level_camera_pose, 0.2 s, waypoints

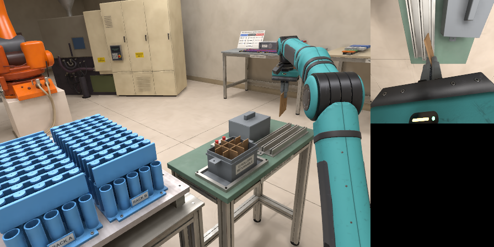R 440 368 1148, 0 100 2, -82 -1 58, 2. Camera 536, -3 38 92, 100 8 0
R610592537500600502418499558002

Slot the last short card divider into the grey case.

R604586530500600503409499540000
